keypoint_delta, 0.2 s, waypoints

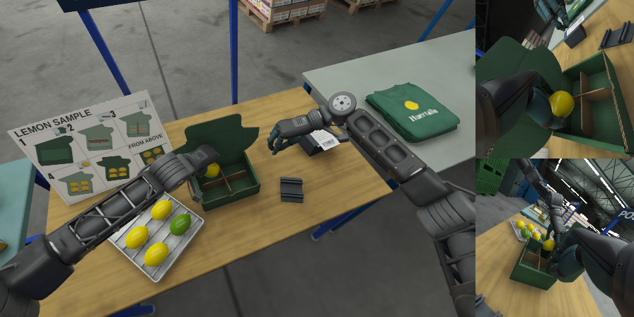R 119 550 398, -41 91 -8, -89 -42 -16, 0, tips 14 41 123, 24 48 125, 6 50 125, -10 41 61. L -100 606 367, -10 96 27, -64 14 -76, 34, tips 16 -13 125, 15 -79 126, 6 -45 62, -10 -43 56. Camera 727, 0 83 55, 100 0 0

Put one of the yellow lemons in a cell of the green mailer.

R500500500504502501496498499t499502499i501502500m500500499r500500500 L498511501509498512490502490t500485498i501514498m500500500r500500500
